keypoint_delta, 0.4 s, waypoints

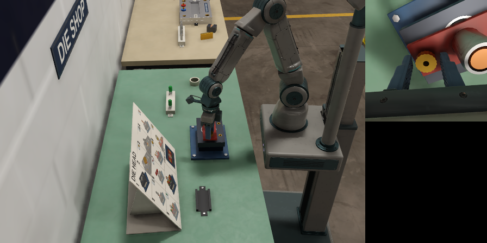R 82 1047 1260, 0 100 0, 31 0 95, 40. Base. Camera 1155, -2 62 79, 100 3 0

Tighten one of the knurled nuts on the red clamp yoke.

R500501500515500537483500463
